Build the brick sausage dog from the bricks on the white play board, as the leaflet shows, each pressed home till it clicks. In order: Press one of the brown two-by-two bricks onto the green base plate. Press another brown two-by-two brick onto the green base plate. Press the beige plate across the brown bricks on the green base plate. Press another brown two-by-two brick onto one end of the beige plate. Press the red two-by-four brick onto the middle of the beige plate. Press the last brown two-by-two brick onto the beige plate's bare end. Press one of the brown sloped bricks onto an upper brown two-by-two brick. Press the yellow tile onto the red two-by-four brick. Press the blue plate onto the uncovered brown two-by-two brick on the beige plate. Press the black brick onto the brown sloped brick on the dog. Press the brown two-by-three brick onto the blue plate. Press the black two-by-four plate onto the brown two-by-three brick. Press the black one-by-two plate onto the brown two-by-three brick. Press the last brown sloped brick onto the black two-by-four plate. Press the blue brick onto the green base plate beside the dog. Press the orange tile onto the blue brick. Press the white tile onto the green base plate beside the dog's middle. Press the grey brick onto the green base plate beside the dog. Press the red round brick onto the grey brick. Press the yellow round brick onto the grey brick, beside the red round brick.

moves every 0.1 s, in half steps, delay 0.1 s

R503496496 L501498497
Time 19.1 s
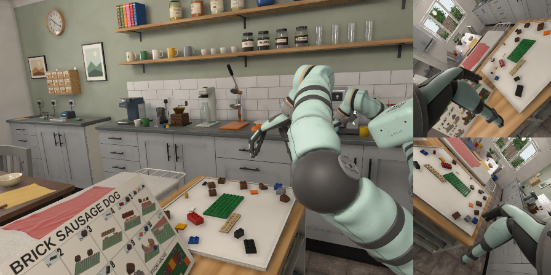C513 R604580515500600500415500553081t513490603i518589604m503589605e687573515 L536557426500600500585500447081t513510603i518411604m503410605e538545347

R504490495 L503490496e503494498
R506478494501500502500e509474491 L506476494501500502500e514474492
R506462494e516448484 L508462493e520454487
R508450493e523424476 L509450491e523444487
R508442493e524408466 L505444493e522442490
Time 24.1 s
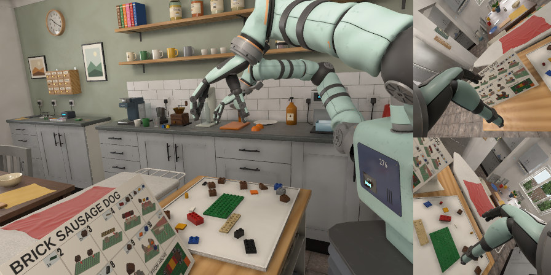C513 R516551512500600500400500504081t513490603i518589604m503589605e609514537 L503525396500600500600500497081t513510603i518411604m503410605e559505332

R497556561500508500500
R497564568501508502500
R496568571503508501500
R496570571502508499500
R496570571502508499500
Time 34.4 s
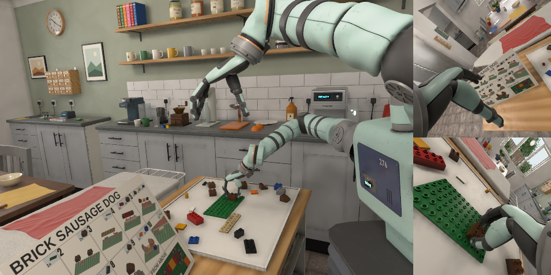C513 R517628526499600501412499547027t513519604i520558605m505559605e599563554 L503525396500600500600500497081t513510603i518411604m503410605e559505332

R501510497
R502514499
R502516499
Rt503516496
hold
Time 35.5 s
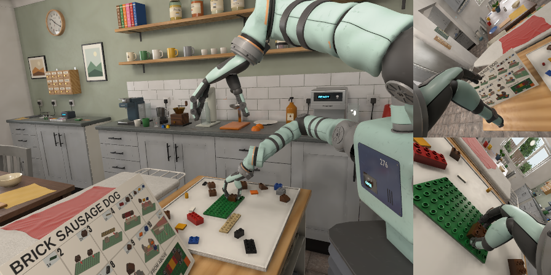C513 R517629526499600500412499547029t513518605i520559605m505559605e598564554 L503525396500600500600500497081t513510603i518411604m503410605e559505332

Rt500499500i500502500m500502500
R503494496t500498500i500503500m500503500
R503492496t500496500i500505500m500505500
R502484499i500505500
R501472502t500498500i500502500m500502500
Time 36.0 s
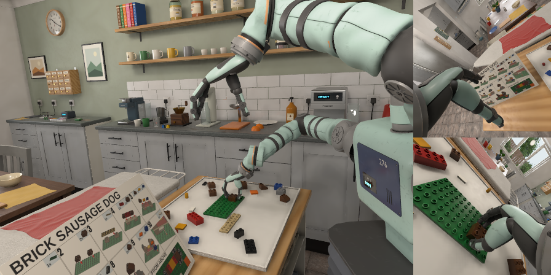C513 R517628526499600500412499547037t512514604i520564605m505564605e599563554 L503525396500600500600500497081t513510603i518411604m503410605e559505332

R493460516501492502500t500495500i500505500m500505500
R483456535500482500500
R472464557501470497500
R463476573500462500500
R461484581500460500500
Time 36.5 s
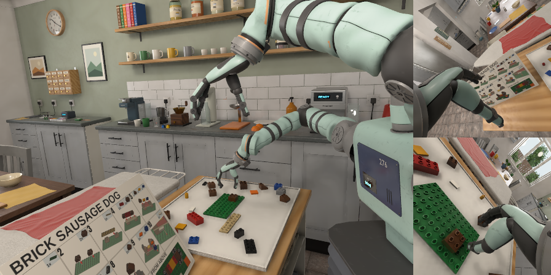C513 R511620538500600500404500528047t512510604i520569605m505569605e601554554 L503525396500600500600500497081t513510603i518411604m503410605e559505332

R460488584500458500500
R459490582501458502500
R460494580501458502500
R465498572501462502500
R470502560503468501500
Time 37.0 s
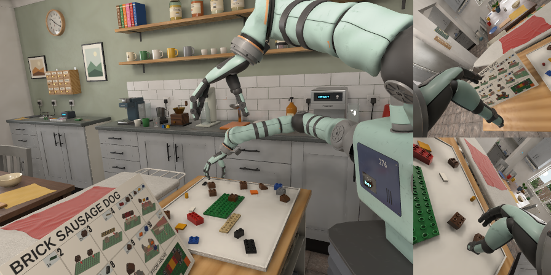C513 R500618559500600499400500493047t512509604i520569605m505569605e596562554 L503525396500600500600500497081t513510603i518411604m503410605e559505332

R481504540503478501500
R491506521502486499500
R498502508
hold
hold
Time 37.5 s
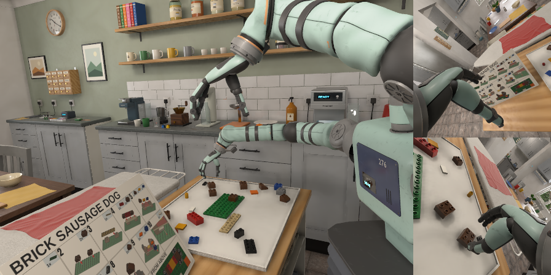C513 R496620567500600500402500478047t512509604i520569605m505569605e587571551 L503525396500600500600500497081t513510603i518411604m503410605e559505332

R503496498501500502500
hold
R501496497
R501498497
R502508499
R502518499
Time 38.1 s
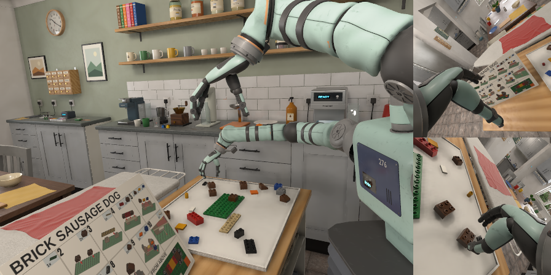C513 R496621567500600500402500478047t512509604i520569605m505569605e587572550 L503525396500600500600500497081t513510603i518411604m503410605e559505332

R502524499
R502526499t500504500i500497500m500498500
R503524498t500506500i500495500m500496500
R503520498t500506500i500495500m500496500
R503514496t500505500i500495500m500495500
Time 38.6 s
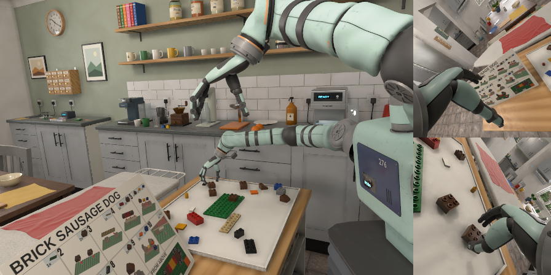C513 R496628567500600500402500478041t512513604i520566605m505567605e586576550 L503525396500600500600500497081t513510603i518411604m503410605e559505332

R501508497t500504500i500495500m500496500
Rt500504500i500495500m500496500
Rt500504500i500495500m500496500
Rt500504500i500495500m500496500
Rt500499500i500499500m500496501
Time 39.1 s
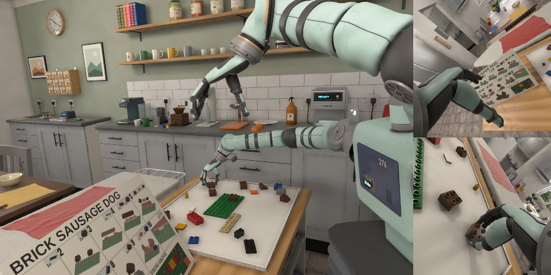C513 R496630567500600500402500479030t512518605i520559606m505561605e586577549 L503525396500600500600500497081t513510603i518411604m503410605e559505332

Rt501502499i500498499m501500500
Rt501509498i499496499m500498499
Rt501516497i499493499m500496498
Rt501518496i499491498m500493498
hold
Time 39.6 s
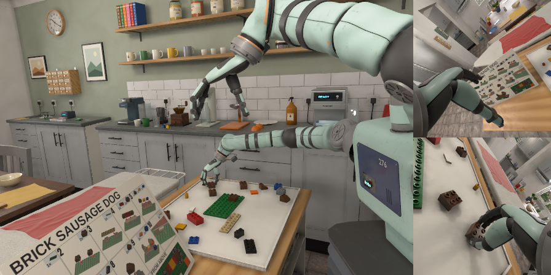C513 R496630567500600500402500479027t512519604i520559606m505560605e586577549 L503525396500600500600500497081t513510603i518411604m503410605e559505332

Rt502516496i499490498m500492498
hold
R503494496
hold
hold
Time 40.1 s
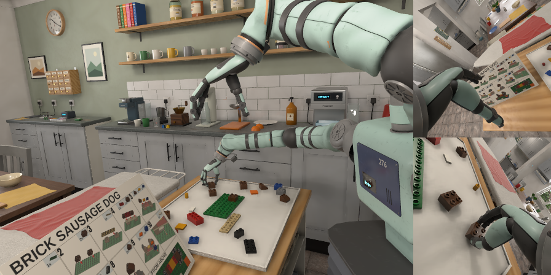C513 R496630567500600500402500479027t512519604i521558606m506559605e586577549 L503525396500600500600500497081t513510603i518411604m503410605e559505332

R503484496
R501470490500502500500
R506458469500510500500
R512456443500518500500
R517462420500524500500
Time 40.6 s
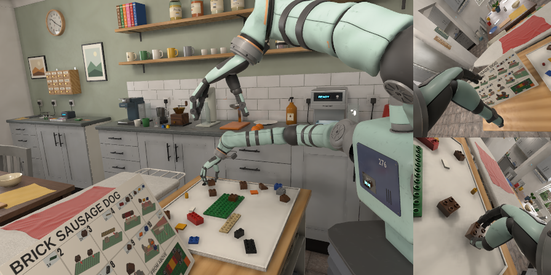C513 R496624563500600500401500484027t512519604i521558606m506559605e591570552 L503525396500600500600500497081t513510603i518411604m503410605e559505332

R519472402500528500500
R520482395500532500500
R520488395497532499500
R518492396497532499500
R518496396497534499500
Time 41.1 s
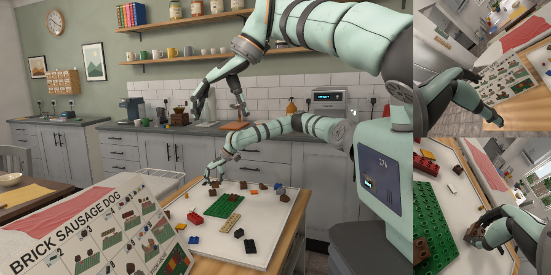C513 R501619536501600501401500512027t512519604i521558606m506559605e594561553 L503525396500600500600500497081t513510603i518411604m503410605e559505332

R518500396498534501500
R519504398498532501500
R516510409498528501500
R512516422500524500500
R509516447500516500500
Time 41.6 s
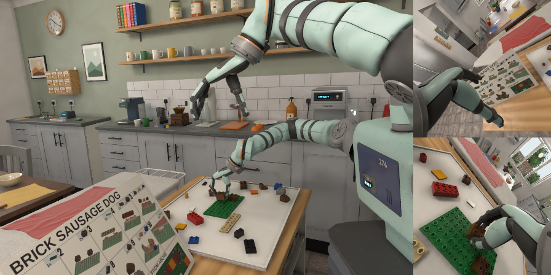C513 R505622510500600500408500540027t512519604i521558606m506559605e582571549 L503525396500600500600500497081t513510603i518411604m503410605e559505332

R507514471500508500500
R505508488
hold
Rt503517496i498490497m499492497
hold
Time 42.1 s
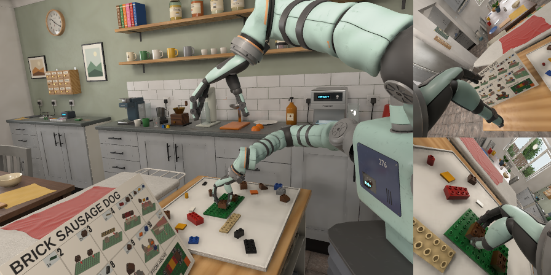C513 R506625505500600500411500545027t512519604i521558606m506559605e580574547 L503525396500600500600500497081t513510603i518411604m503410605e559505332

hold
hold
R502498499
hold
R502498499500502500500
hold
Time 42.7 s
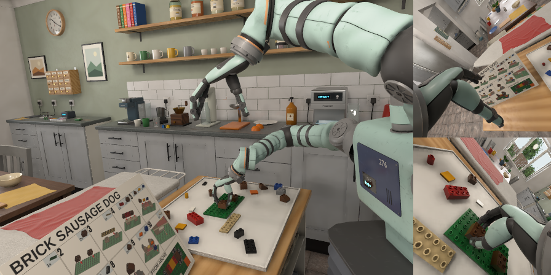C513 R506625505500600500411500545027t513519605i520558606m505558605e580574547 L503525396500600500600500497081t513510603i518411604m503410605e559505332

hold
R503500501498500501500
R504504503498502501500
R503508501498502501500
R502510499
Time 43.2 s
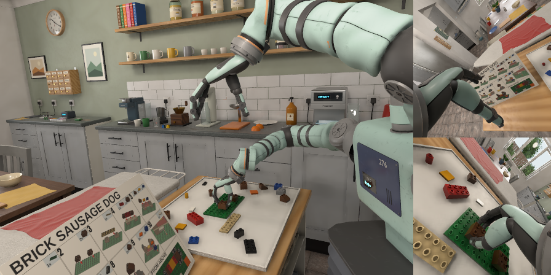C513 R506626505500600499411500546027t513519605i520558606m505558605e581575547 L503525396500600500600500497081t513510603i518411604m503410605e559505332

R502508499
R503504498
Rt501517496i499491498m500493498
R505498497
R504498500
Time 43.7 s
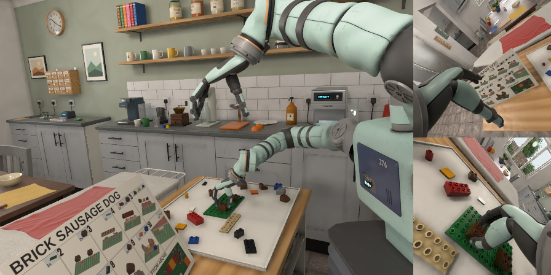C513 R506628505499600499411500546027t513519605i520558606m505558605e581576547 L503525396500600500600500497081t513510603i518411604m503410605e559505332

R501498502
R498498501
R497498499
R498500497
R502500495
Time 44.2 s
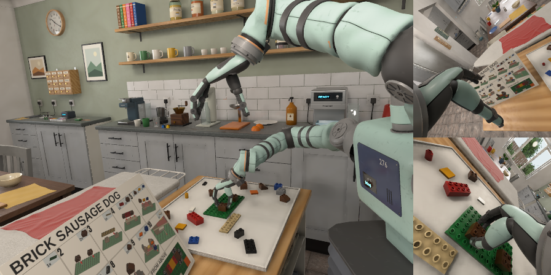C513 R506628505500600499411500546027t513519605i520558606m505558605e581576547 L503525396500600500600500497081t513510603i518411604m503410605e559505332

R503498498
R504500500
R504504500
R504510500
R504516500
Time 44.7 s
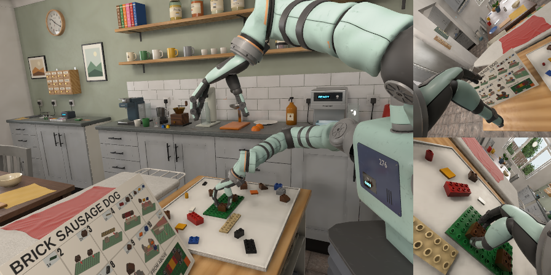C513 R506628505499600499411500546027t513519605i520558606m505558605e581576547 L503525396500600500600500497081t513510603i518411604m503410605e559505332

R502518499
R502514499t500516496
hold
hold
R502502499t500508498i500495499m500497499
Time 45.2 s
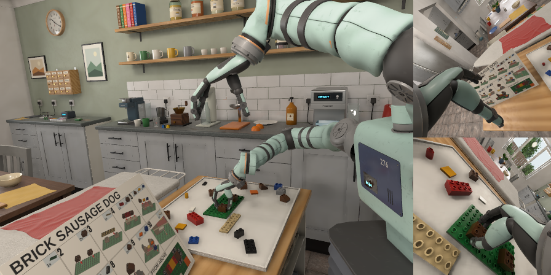C513 R506630505499600499411500546026t512519604i520558606m505558605e581577547 L503525396500600500600500497081t513510603i518411604m503410605e559505332

R502496499t501500500i500500501m500499500
R503494498t500499500i500501500m500501500
R503494498t500499500i500502500m500502500
R503486498t500499500i500502499m500502500
R503474496t500498500i500503500m500503500
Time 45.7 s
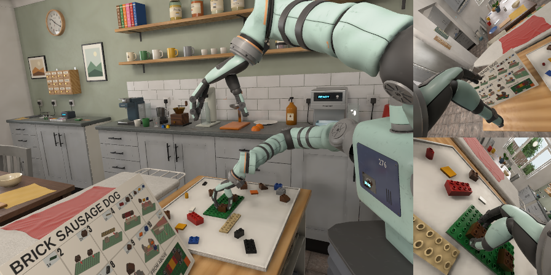C513 R506629505500600499411500546031t513517605i520560606m506561605e581576547 L503525396500600500600500497081t513510603i518411604m503410605e559505332

R505462484498500501500t500495500i500506500m500506500
R509456467493498499500t500496500m500505500
R514470442487498498500
R518492421483498498500
R518506421484498500500
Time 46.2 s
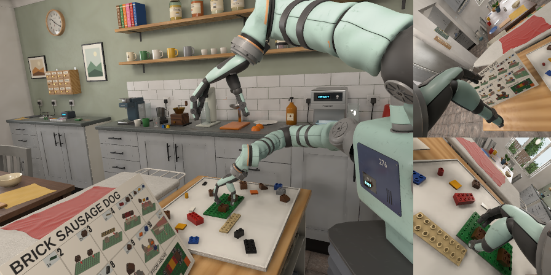C513 R509622493500599490411505545041t512513605i520566606m506566605e577576545 L503525396500600500600500497081t513510603i518411604m503410605e559505332

R516512434486500499500
R513514454490500499500
R509514475
R504506491497500499500
R503500496
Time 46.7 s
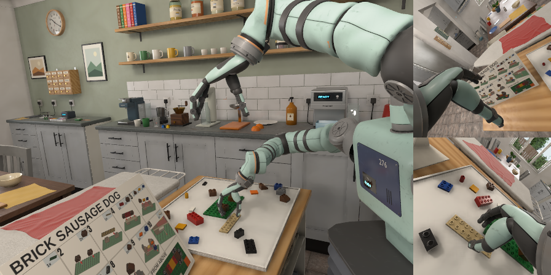C513 R511626482501598483411509545041t512513605i520566606m506566605e573581542 L503525396500600500600500497081t513510603i518411604m503410605e559505332

hold
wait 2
Rt500497500i499503500m499496499
Rt500490501i497511501m499486491
Rt500483500i495518500m499474476
Rt501480499i494518498m500476464
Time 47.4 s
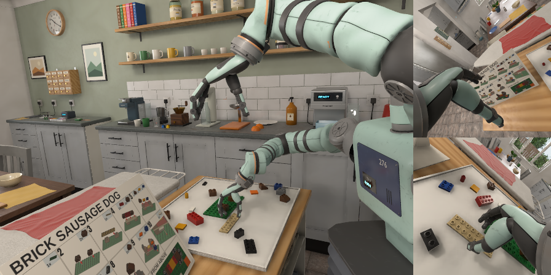C513 R511626482501598482411509545048t512504605i518577607m504551595e573581542 L503525396500600500600500497081t513510603i518411604m503410605e559505332

Rt500485498i495512497m501486469
Rt500492498m501495481
hold
Rm500499497
Rt500507501i500497501
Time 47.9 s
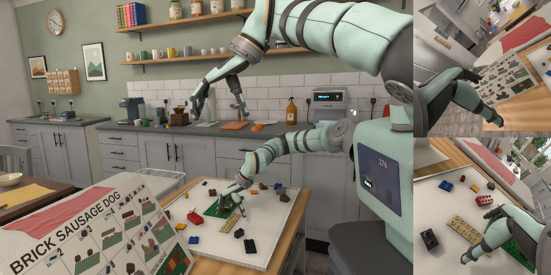C513 R511626482501598482411509545061t513490603i513589604m505536563e573581542 L503525396500600500600500497081t513510603i518411604m503410605e559505332

R502498499t500510499i500492501
R502500499t500514493i500489496
R502500499t500513488i500488491
R502500499501500502500t500510488i500489487
R500500500t500509492i500490490
R500502500t500504497i500497495
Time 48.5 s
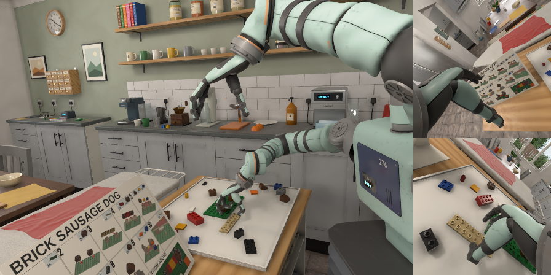C513 R511626482501598482411509545032t513509593i513571595m505536563e573582542 L503525396500600500600500497081t513510603i518411604m503410605e559505332

R503510501t500503498i500497498
R504516500t500502499
R502520499498500501500t500504499i500496499m500500498
R501524497t500500501i500499500m500500499
R502524499t500502500i500497500m500500499
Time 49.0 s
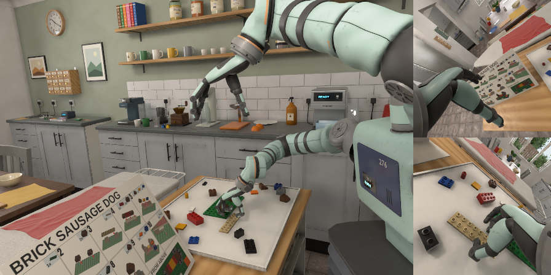C513 R511631482500598482411509545024t513514590i513565591m505536562e575585542 L503525396500600500600500497081t513510603i518411604m503410605e559505332

R502522499t501500500m500500501
R502516499t501503500i501495501
R503508498t501503500i501495500
R503502498t500503500i500495500
Rt500503500i500495500
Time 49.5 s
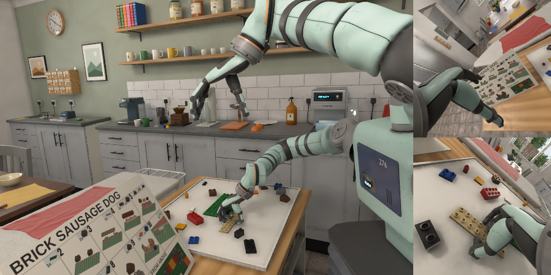C513 R511636482500598482411508545019t514517590i514560591m505536562e575587541 L503525396500600500600500497081t513510603i518411604m503410605e559505332

Ri500496501
Rt500500499i500499500
Rt500502499i500497499m500500498
Rm500500497
Rt500504499i500496499
Rm500500497
Rm500500497
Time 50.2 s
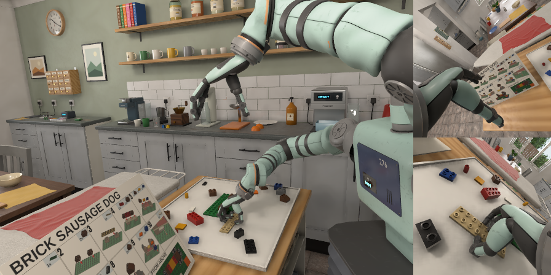C513 R511636482500598482411508545016t514519590i514559591m505536560e575587541 L503525396500600500600500497081t513510603i518411604m503410605e559505332

hold
Rm500500497
hold
R502498499
R502486499t500502499m500501498
R502470499
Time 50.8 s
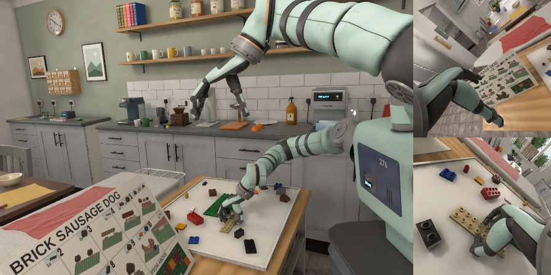C513 R511636482500598482411509545016t514519590i514559591m505537555e575587541 L503525396500600500600500497081t513510603i518411604m503410605e559505332

R503448501501496502500
R503434505501488502500
R501448511497466499500
R502470520496444497500
R502484524499434498500
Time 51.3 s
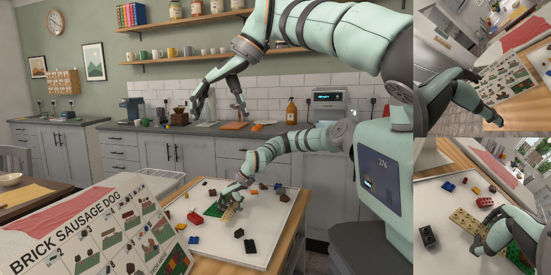C513 R511624484504598481404509527017t514519591i514559591m505538554e579577547 L503525396500600500600500497081t513510603i518411604m503410605e559505332

R500488525497432499500
R500490525497432499500
R500490525497432499500
R499492523497432499500
R499494523497434499500
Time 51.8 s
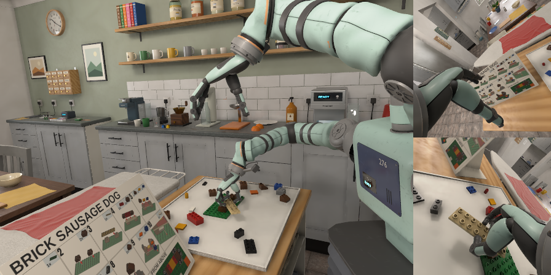C513 R512621491516598486407510464017t514519590i514558591m505538554e585571550 L503525396500600500600500497081t513510603i518411604m503410605e559505332

R501494522499434498500
R503494521499432498500
R503496521499430498500
R503496521502432499500
R503496521502432499500
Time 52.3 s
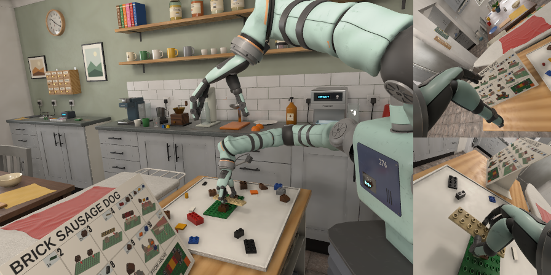C513 R512621499522598497447510416016t514519590i514558591m505538554e579575547 L503525396500600500600500497081t513510603i518411604m503410605e559505332

R503496521501432497500
R503498521503432496500
R503498521503432498500
R504498520504432500500
R504498520504434500500
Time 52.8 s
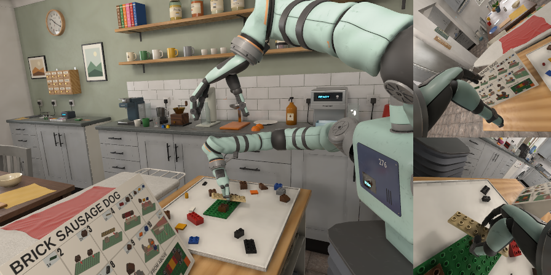C513 R512621505520597511508510401016t514519590i514558591m505538554e568576540 L503525396500600500600500497081t513510603i518411604m503410605e559505332

R505498522503432498500
R504500523505432497500
R503502521506432499500
R505502522504434500500e475476484
R506502519504440500500t500503500i501495499e480470488
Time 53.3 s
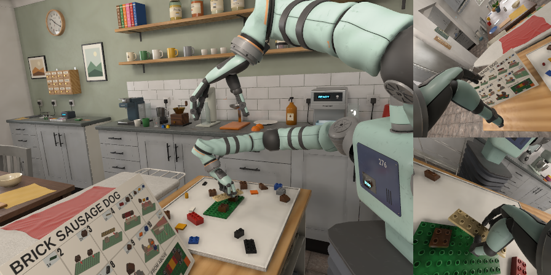C513 R512622512509597523566511426016t514519590i514558591m505538554e560572535 L503525396500600500600500497081t513510603i518411604m503410605e559505332

R505502518504448500500t500503499e486474492
R505502513503464501500t500503500e490484494
R504502507503478501500t500503500i500498500e495494496
R500494496500506500500t501503501i500497502m500499509e494504494
R501494493t500504501
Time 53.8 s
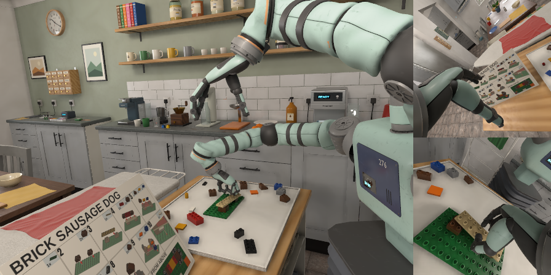C513 R512623516500597526587512453009t514524590i515552590m505537554e558569534 L503525396500600500600500497081t513510603i518411604m503410605e559505332

Rt500504500i500496501
Rt500504500i501495500
Ri501494500
Rt500502500i500495500
Rt500503500i500495499
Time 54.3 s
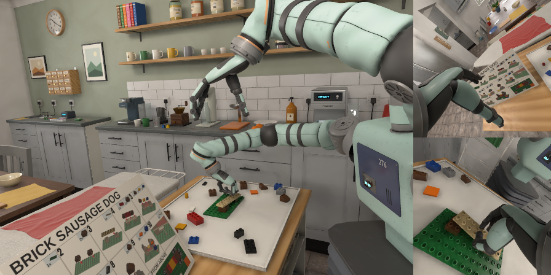C513 R512623515502597525585512448000t515528591i516546592m505536563e558569534 L503525396500600500600500497081t513510603i518411604m503410605e559505332

R503496498498502501500t500498500i499507499
R504494495494508501500t500491500i499514499
R504492495491512500500t499486500i498519500
R504494495489514501500t499489499i498515500
R506494494489512501500t499492500
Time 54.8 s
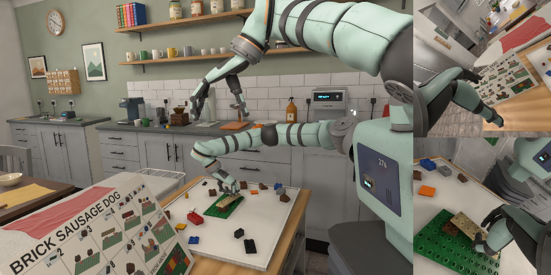C513 R512622515503598521581510442016t514520591i514559592m505537563e560569535 L503525396500600500600500497081t513510603i518411604m503410605e559505332

hold
hold
R502496499500502500500
Rt500499500
hold
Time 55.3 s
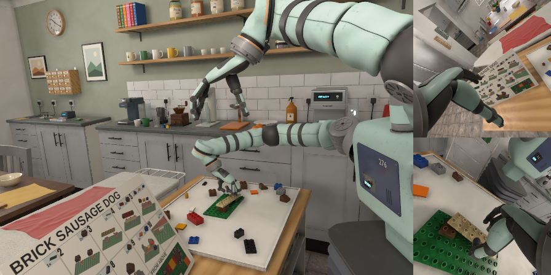C513 R513622514504599517578508438024t513514591i513565591m505537563e561569536 L503525396500600500600500497081t513510603i518411604m503410605e559505332

hold
R502504499499500498500
R501512497500500496500
R501516497
R503518498
